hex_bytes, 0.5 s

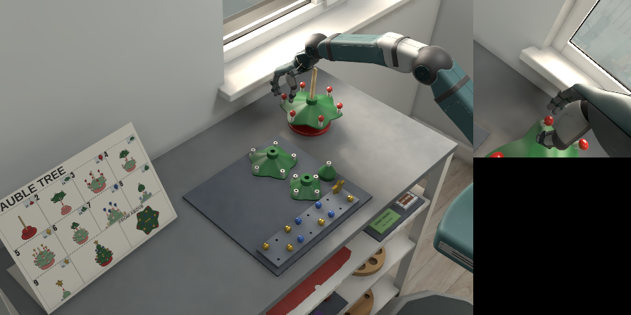R 152 1099 1465, 0 99 -14, -63 10 77, 47, tips 15 16 124, 24 77 125, 7 78 125. Camera 1195, 0 68 73, 100 0 0

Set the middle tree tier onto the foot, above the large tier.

8457C67387F97F37E57BB800800800800800800800800800
